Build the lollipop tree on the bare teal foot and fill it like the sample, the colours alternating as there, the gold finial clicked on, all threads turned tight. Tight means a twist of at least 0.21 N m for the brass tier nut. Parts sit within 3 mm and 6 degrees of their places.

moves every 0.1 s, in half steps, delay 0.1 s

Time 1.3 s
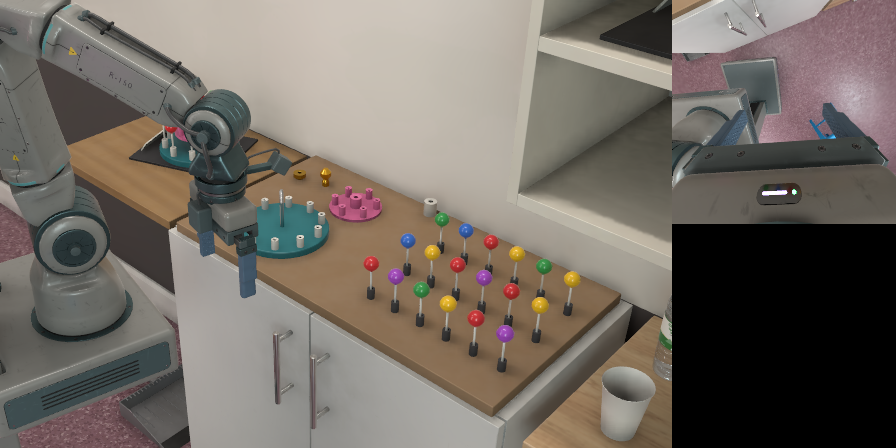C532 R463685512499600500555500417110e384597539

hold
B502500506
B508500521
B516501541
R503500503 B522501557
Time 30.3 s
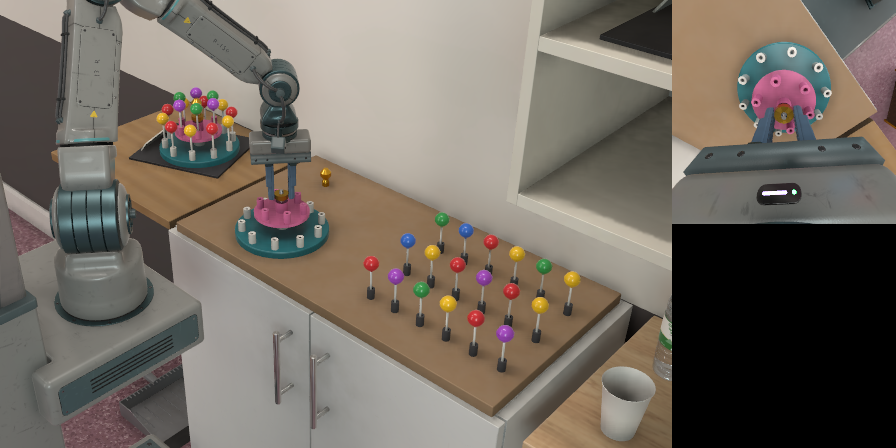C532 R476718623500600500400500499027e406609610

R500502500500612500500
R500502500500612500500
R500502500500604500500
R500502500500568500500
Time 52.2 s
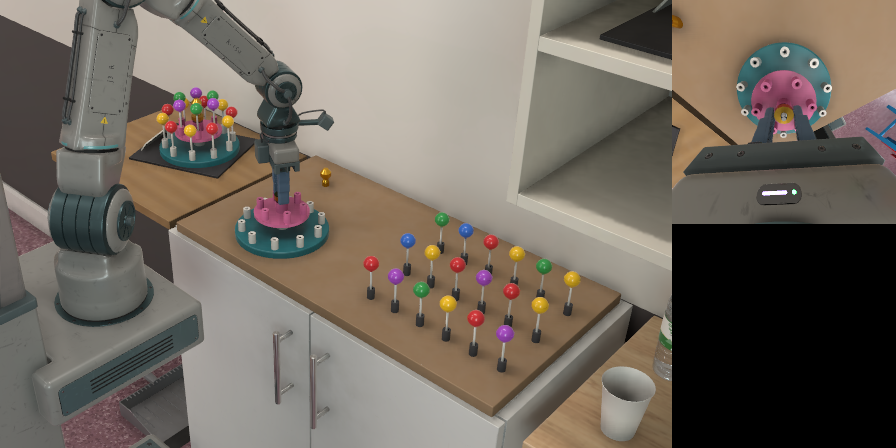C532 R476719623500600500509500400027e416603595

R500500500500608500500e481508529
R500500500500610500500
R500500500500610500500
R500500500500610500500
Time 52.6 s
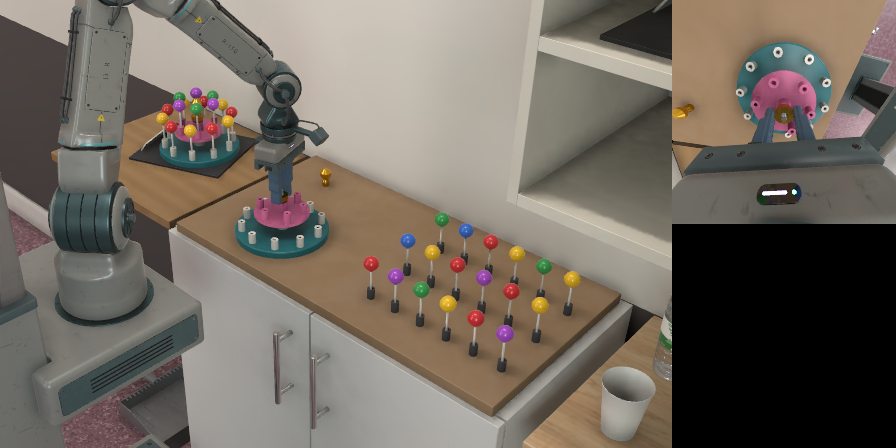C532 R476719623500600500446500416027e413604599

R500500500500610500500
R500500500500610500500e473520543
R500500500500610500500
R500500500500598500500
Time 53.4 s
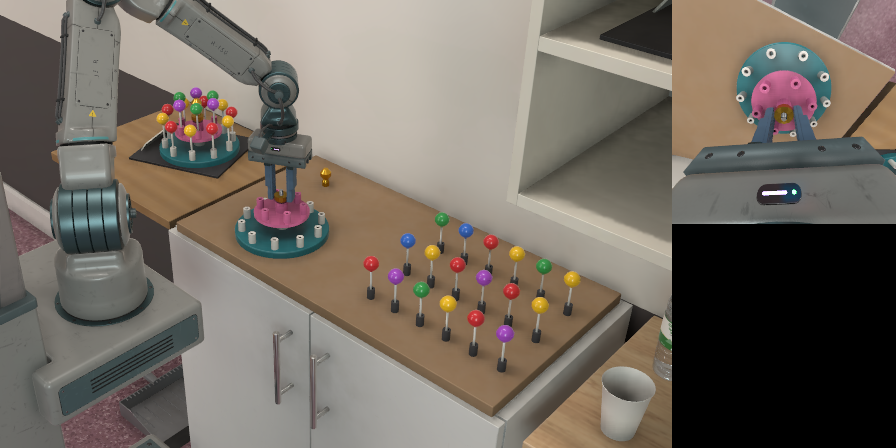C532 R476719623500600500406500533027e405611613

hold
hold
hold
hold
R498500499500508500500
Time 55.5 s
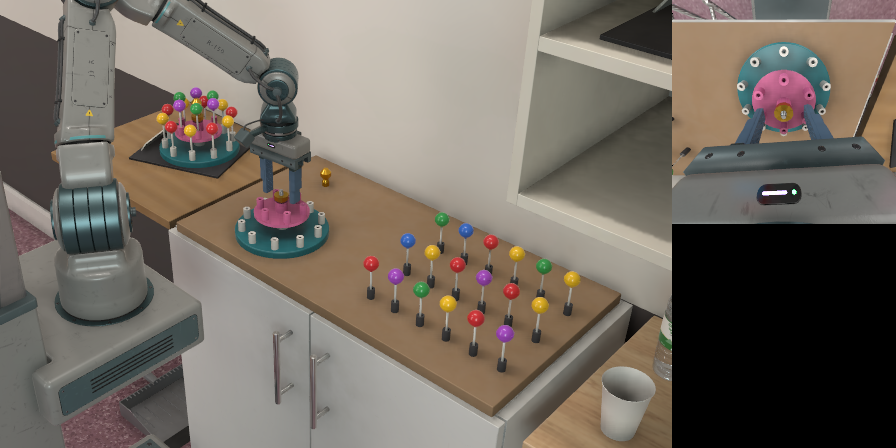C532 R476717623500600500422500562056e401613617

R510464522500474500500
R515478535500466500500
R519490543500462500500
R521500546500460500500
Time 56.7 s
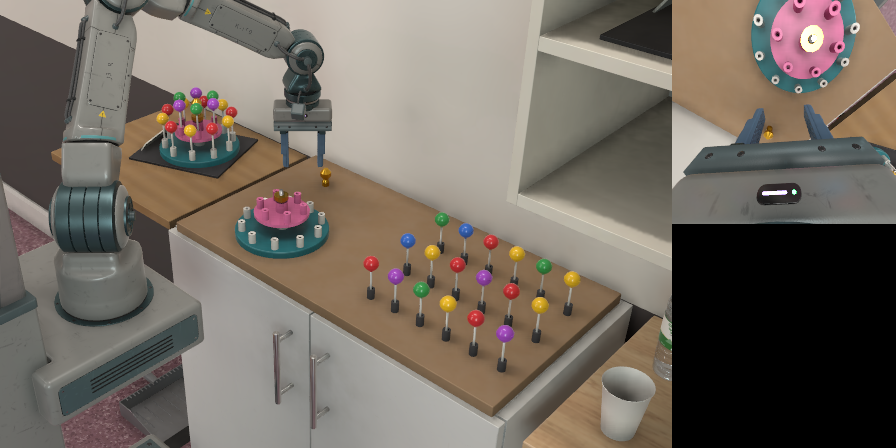C532 R488713647499600500400499491056e412618622

R520508545501460498500
R520508544500462500500
R522510544502462501500
R522510544500462500500
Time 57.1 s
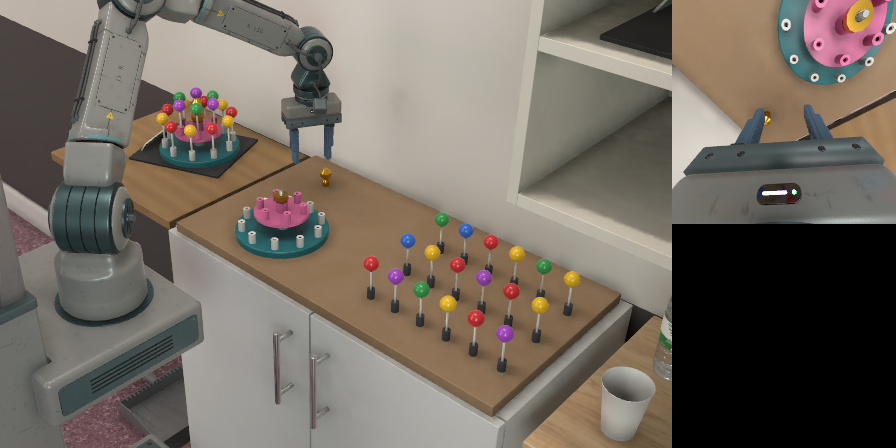C532 R491715655500600499405500468056e416621624

R520512545500462500500
R519514543500462500500
R519518541502460501500
R517524536503462499500
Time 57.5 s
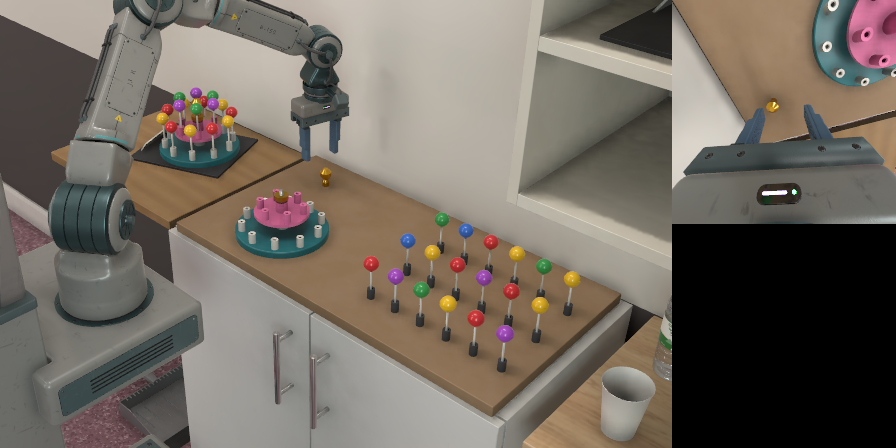C532 R495718664500600499417499444056e422625628

R515532531501464498500
R507534518500476500500
R503530508
R500520500500498500500
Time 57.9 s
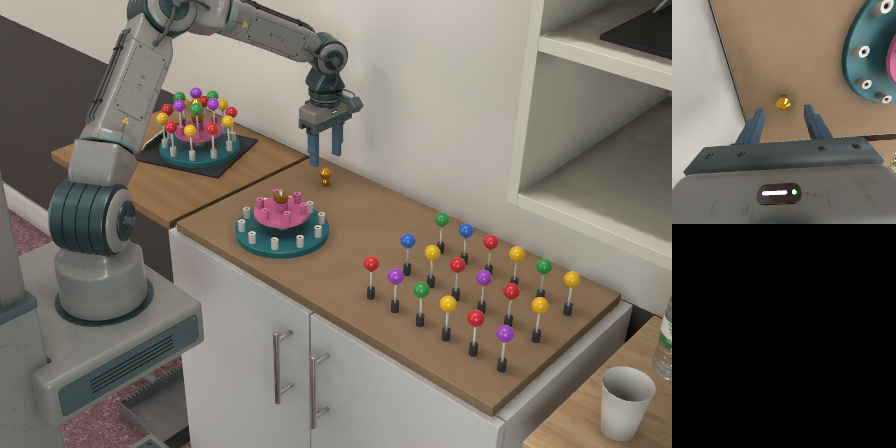C532 R498724669500600500431499428056e426630631

hold
R500500500
hold
hold
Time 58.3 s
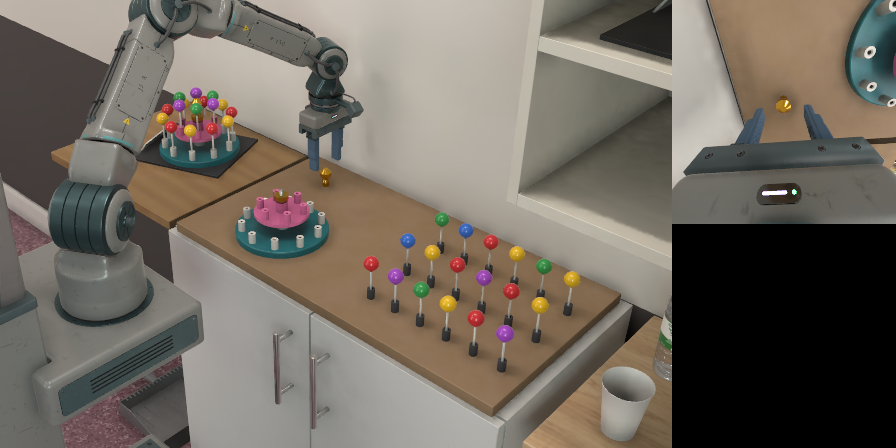C532 R498725669500600500431500427056e427631631

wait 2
R501512498
R503524499
R502534501
R502534501
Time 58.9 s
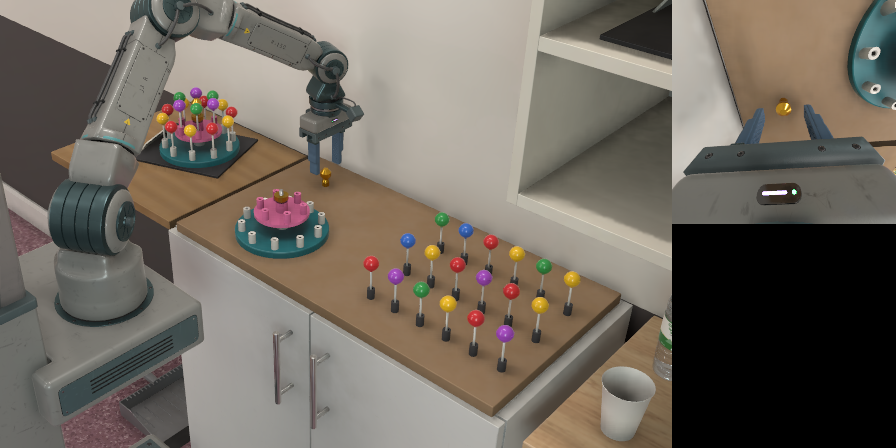C532 R498728669500600500431500427056e428632632

R500530500
R500522500
hold
R500504500
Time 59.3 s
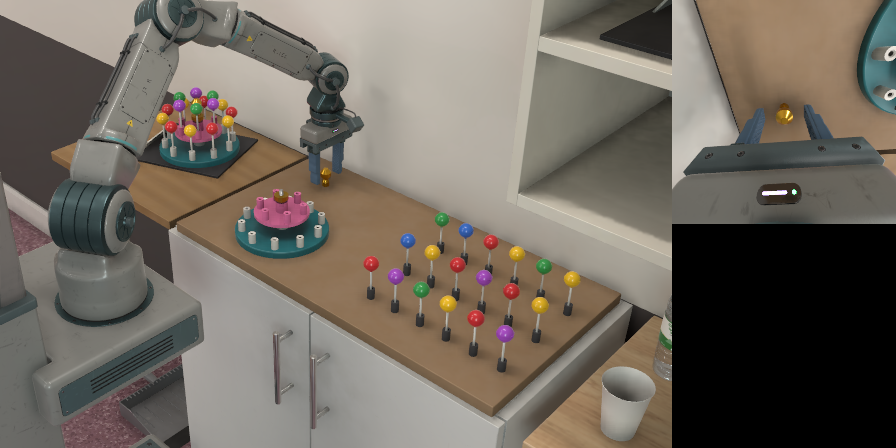C532 R498734669500600500431500427056e429634633

hold
hold
R500498500500500500460
R500498500500500500460
R500500500500500500460
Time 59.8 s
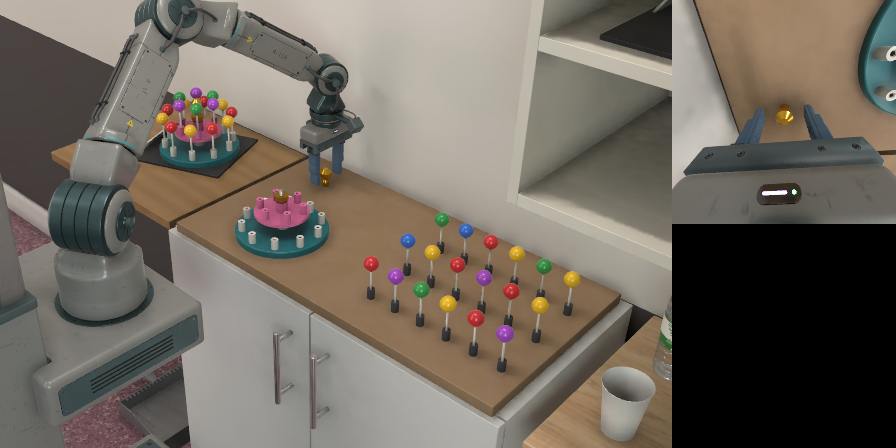C532 R498734669500600500431500427027e429634634

R500500500500500500484
hold
hold
R498492499500498500500
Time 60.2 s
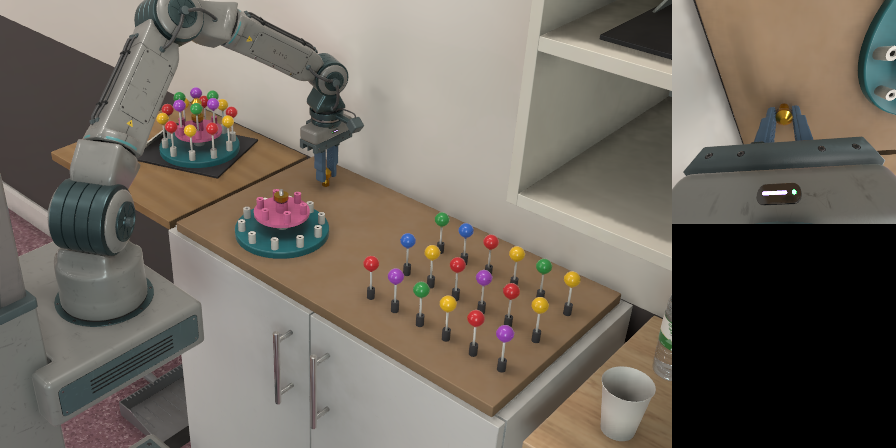C532 R498734669500600500431500427023e429634634

R499476497500494500500
R497462492500484500500
R493456482502474501500e488468477
R487460470500464500500
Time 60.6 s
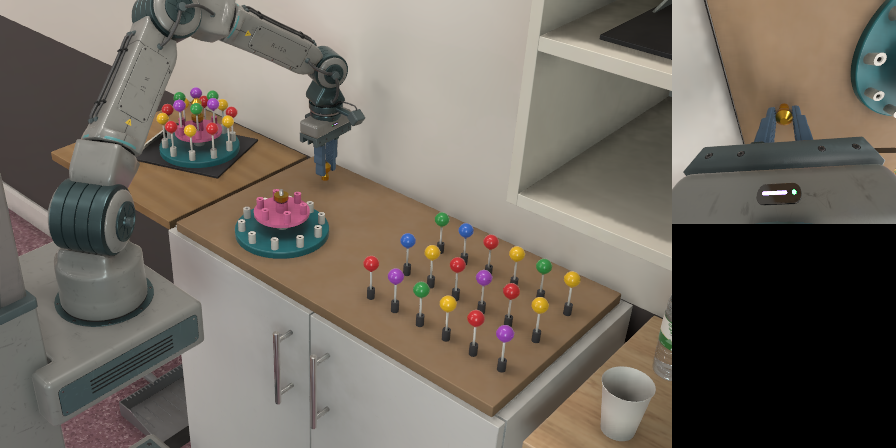C532 R497728668500600500439500421023e428630631

R483464464500462500500
R482470462500460500500
R483472460500460500500
R481474457500460500500
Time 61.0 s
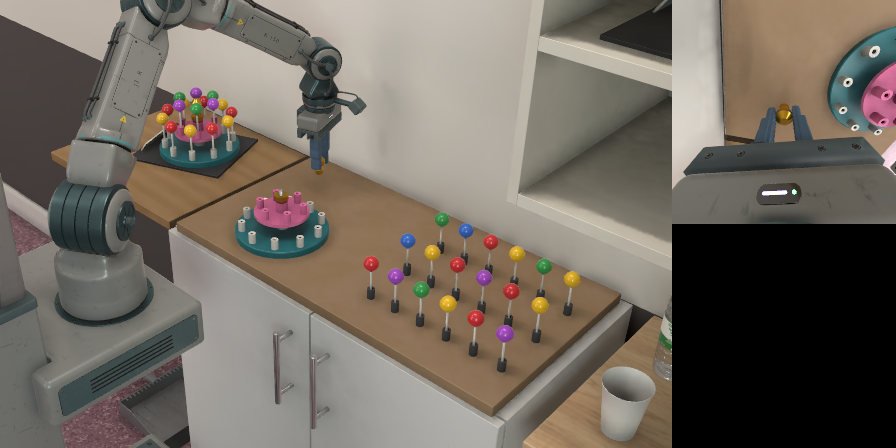C532 R494721660500600500463500407023e425622623

R480474456500460500500
R480476456498462499500
R480476456498462499500
R481476459500460500500
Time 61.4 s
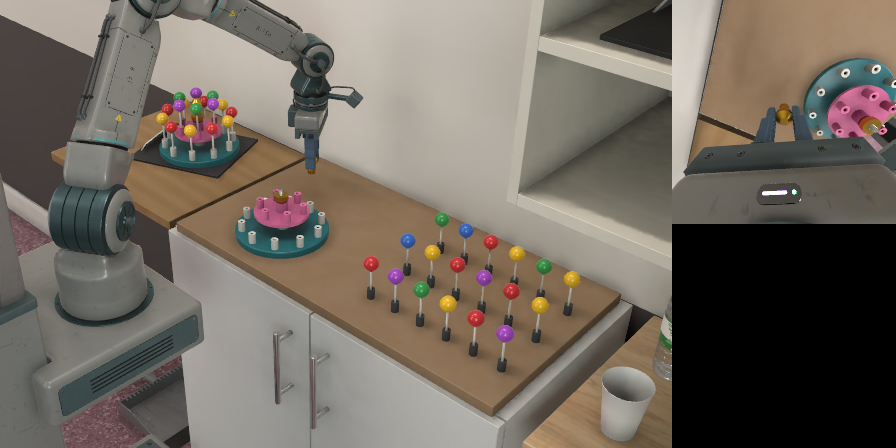C532 R490717652500600500486500401023e423616616

R481476457500460500500
R481476457499462502500
R480478456497462501500
R480478456500460500500
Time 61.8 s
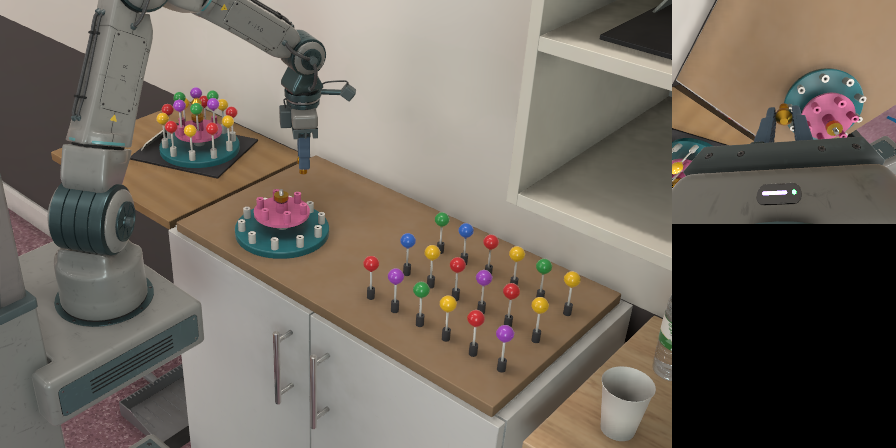C532 R486712644500600500514500401023e421609607

R480476455500460500500
R481476457500462500500
R481478457498462499500
R480480456500460500500
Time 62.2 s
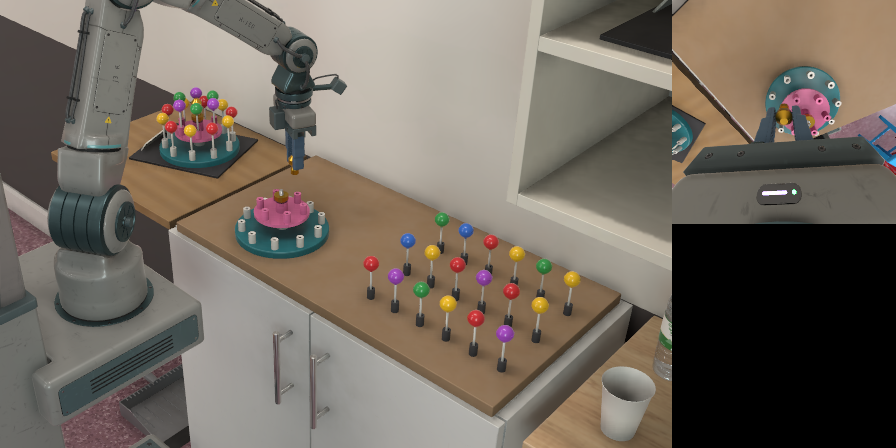C532 R482708635500600500540500408023e419604596

R479480454500460500500
R480488455500462500500
R480498456498462499500
R484510467497468501500
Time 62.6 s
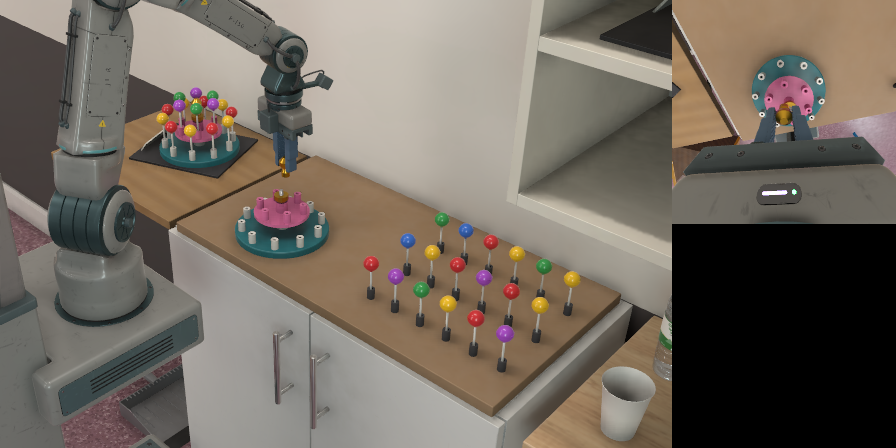C532 R478705626500600501564500423023e417600585

R493518482499480502500
R498520495
R500512500
hold
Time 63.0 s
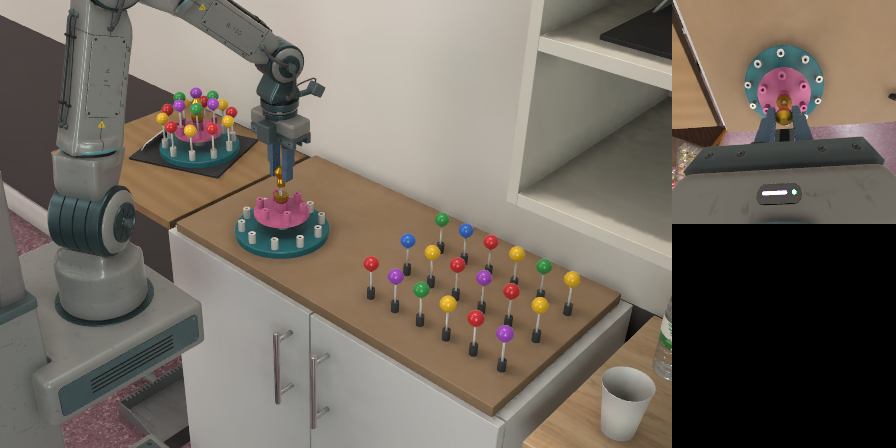C532 R477708623499600500573500431023e416599583

R500500500501500498500
hold
hold
hold
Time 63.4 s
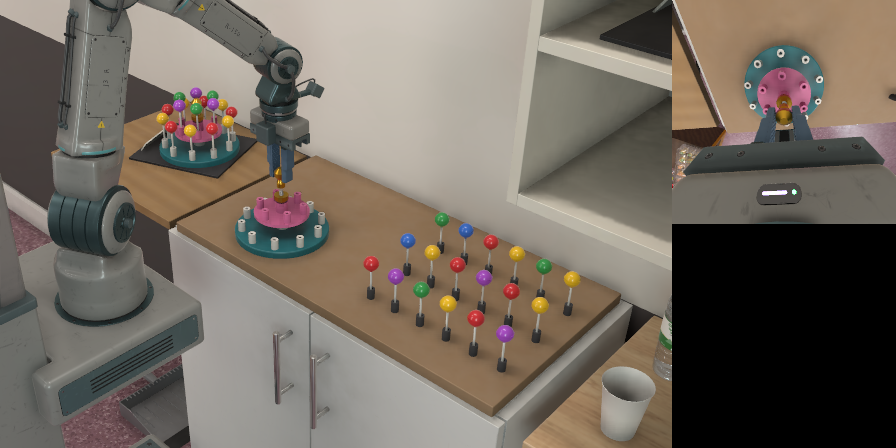C532 R477708623500600500573500431023e416599583

hold
R500504500
R502508501
R502510501
R500510500
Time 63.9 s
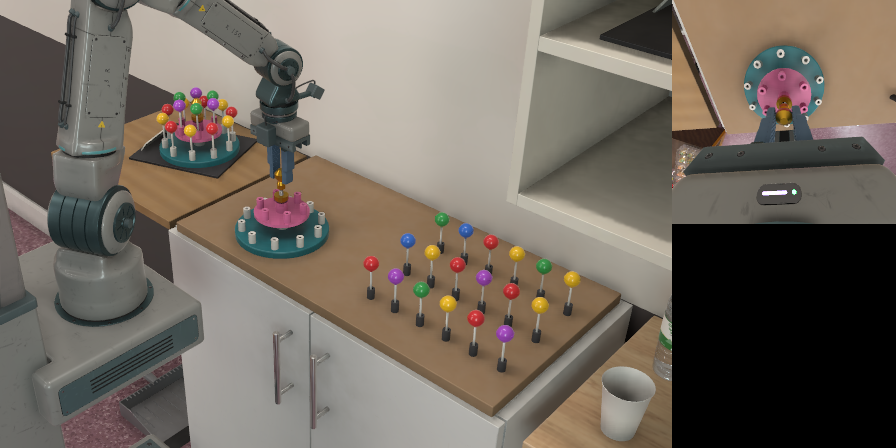C532 R477709623500600500573500431023e417599583

R498510499
R500512500
R502514501
R500514500
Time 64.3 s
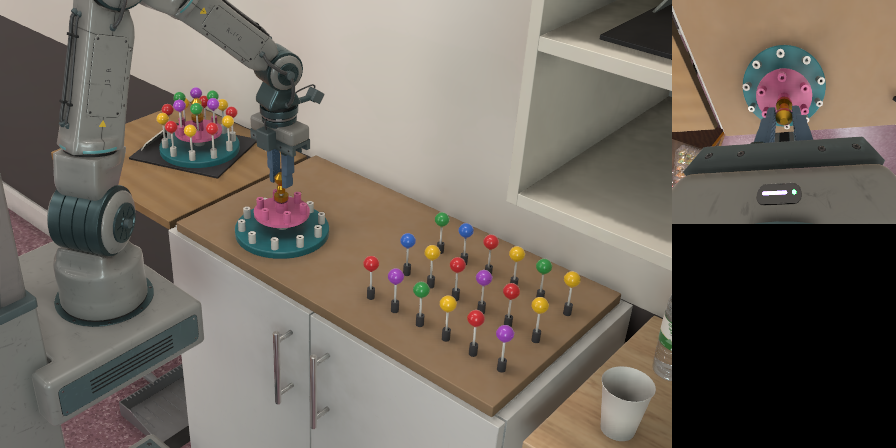C532 R477711623500600500573500431023e417600584

R500514500
R500518500
R500520500
R500522500
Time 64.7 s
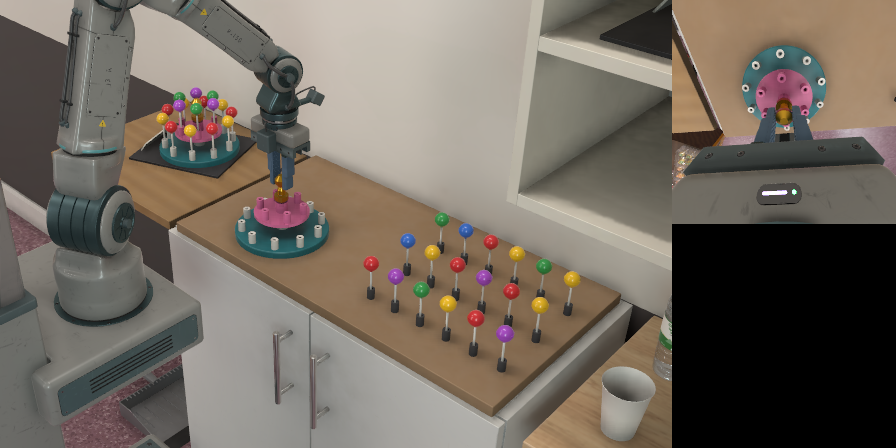C532 R477712623500600501573500431023e418600585

hold
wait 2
R500516500
R500510500
R500504500
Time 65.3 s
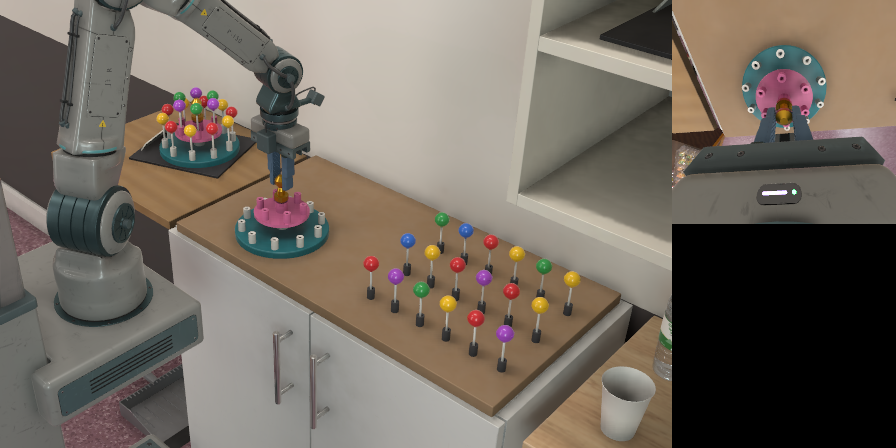C532 R477712623500600501572500431023e418600585

R500498500
R500496500
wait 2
R500500500
hold
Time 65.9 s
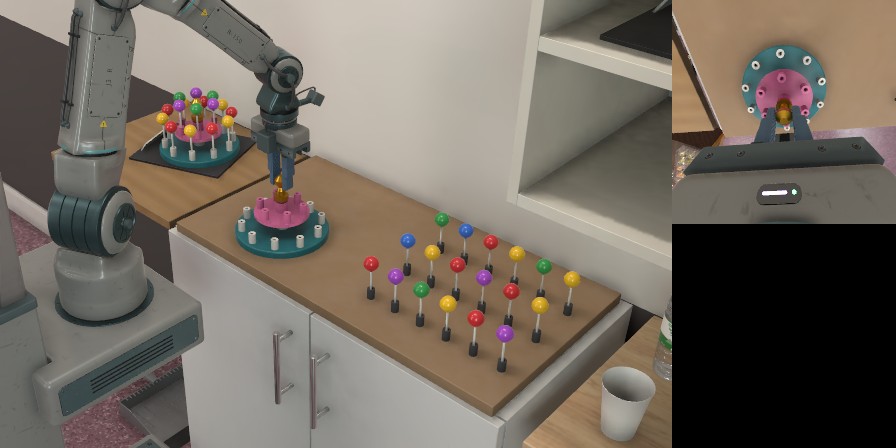C532 R477712623500600500573500431023e418600585

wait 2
R500498500500500500522
hold
R500496500
hold
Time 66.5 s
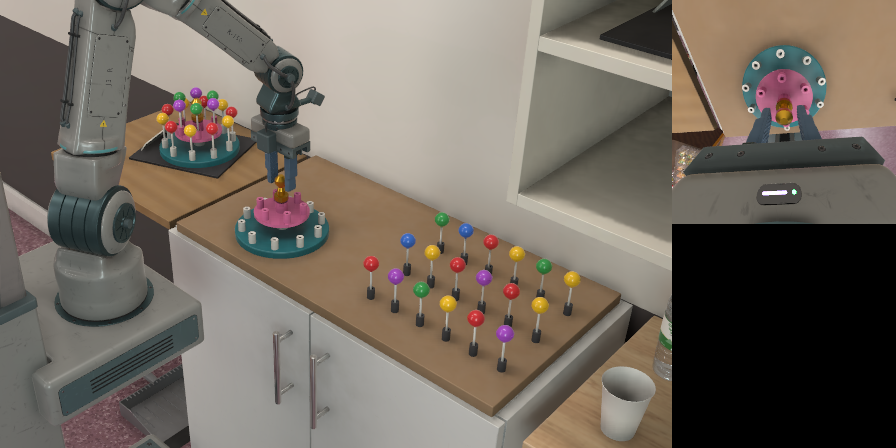C532 R477712623500600501573500431045e418600585

R500492500
R500476500
R504458495
R512448483
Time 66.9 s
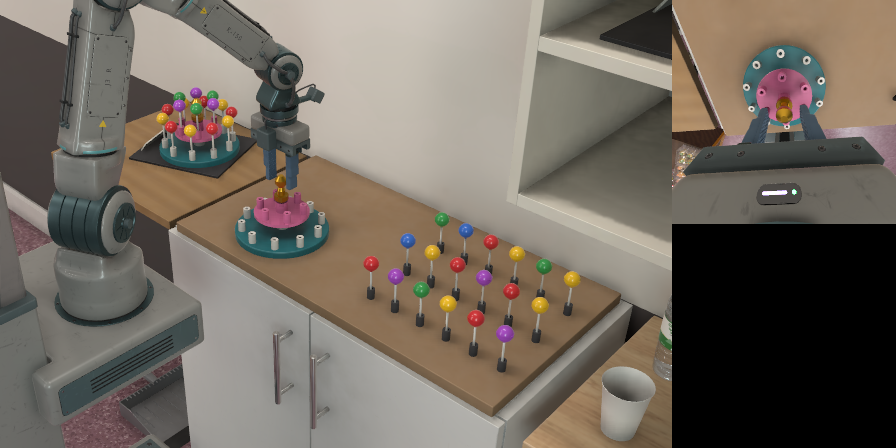C532 R477710623500600500573500431045e417599584

R527454464
R548472440
R561494420
R569510412
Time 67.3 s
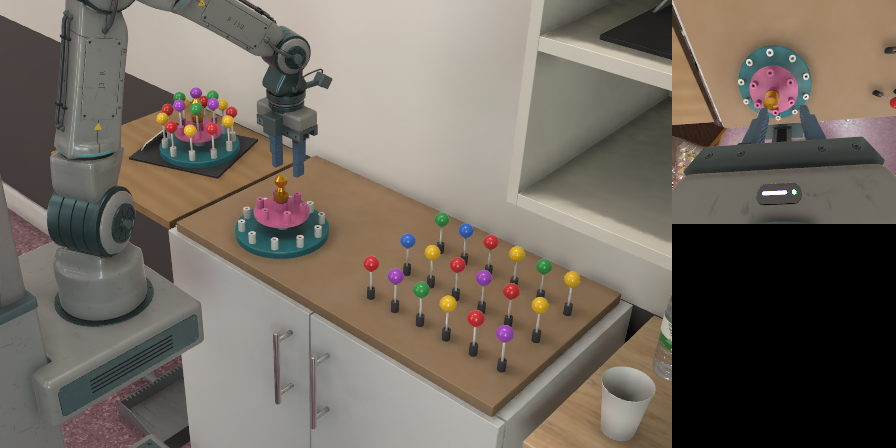C532 R482701616500600501573500431045e416598578

R569518410
R569522412
R567522411498500499500
R567522411
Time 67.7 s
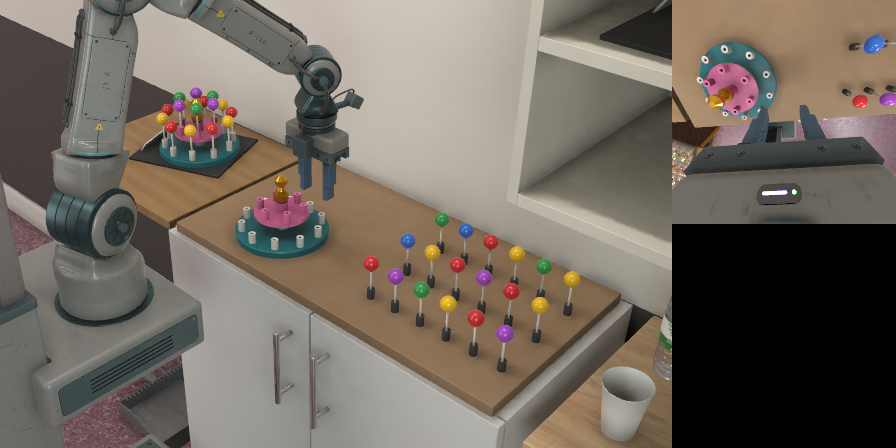C532 R495704599500600501573501431045e423600580

R569522412
R567526411
R562530416e565528515
R552538429
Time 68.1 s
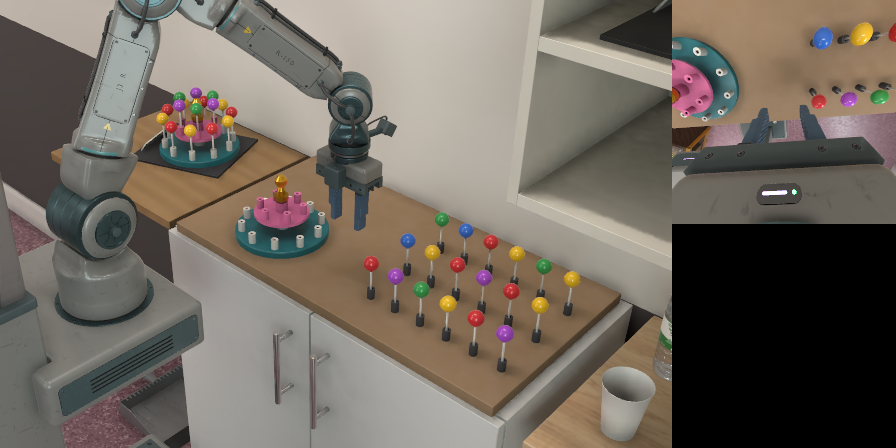C532 R509709581499600500573501431045e434603583

R539544449
R520548474
R508546492
R500538500
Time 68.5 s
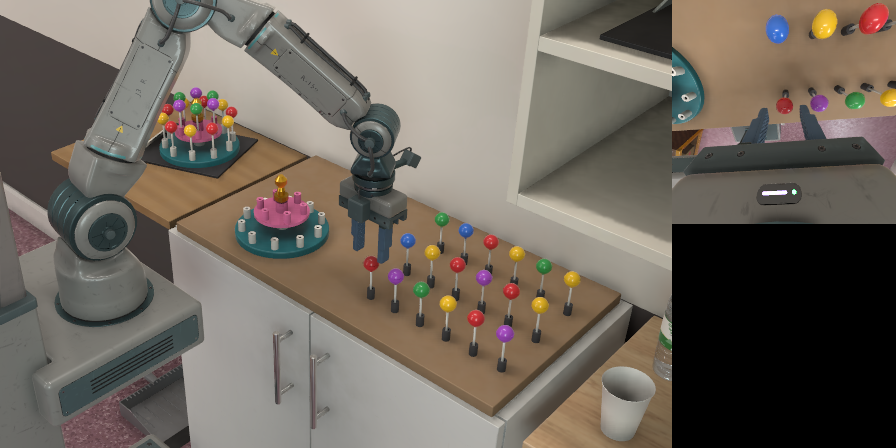C532 R517717570499600500573501431045e446609585

R499528502
R498514499
hold
hold
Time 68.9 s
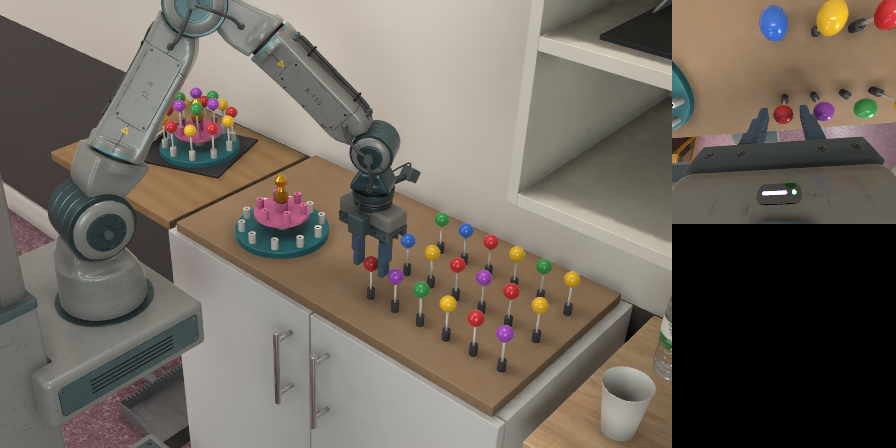C532 R517723570500600500573500431045e449611586

hold
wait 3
R500500500500500500477
hold
hold
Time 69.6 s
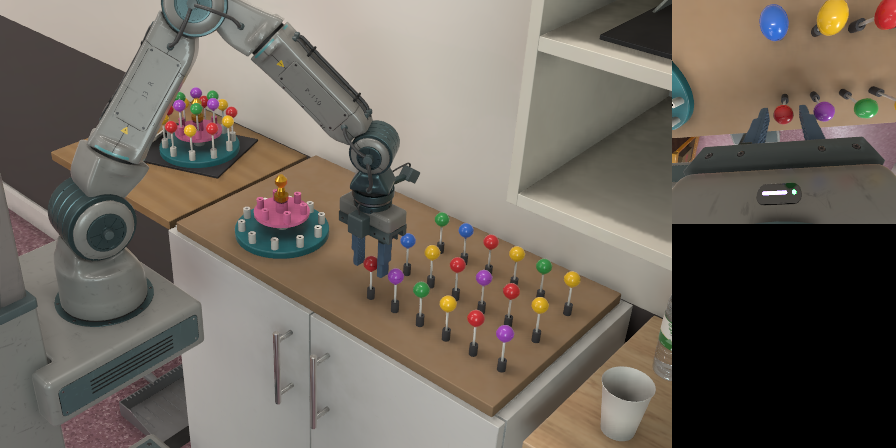C532 R517723570500600500573500431026e449611586

hold
R500492500
R500476500
R498456504
R488442512
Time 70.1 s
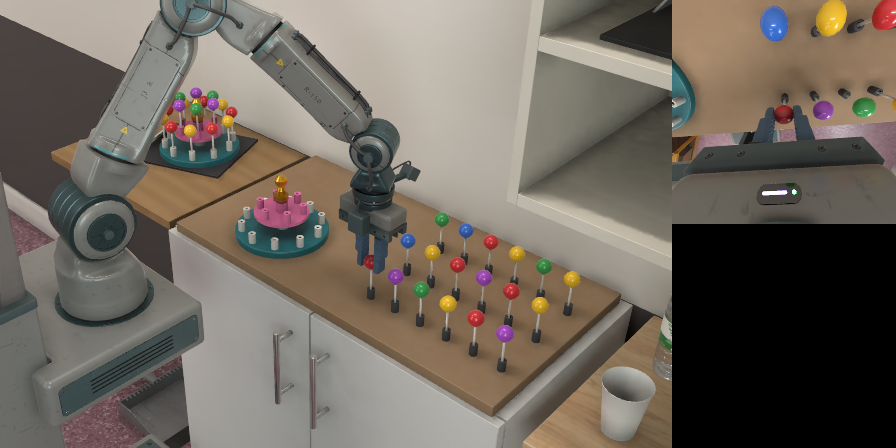C532 R517721570500600500573500431026e448610585

R473436528
R452438551
R435444570
R424452580
